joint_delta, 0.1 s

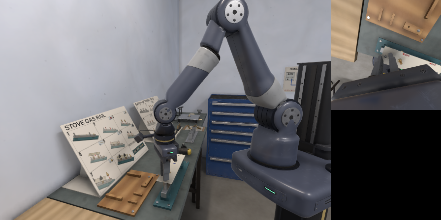R joints 14 39 101 0 39 169, 448 -98 103, 1 0 -100, -6 -100 0, 18. Torso joints 546. Base. Camera 631 390 438, -36 -91 -20, -93 37 -2

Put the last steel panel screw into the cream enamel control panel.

R507493496501512432500 B500500500
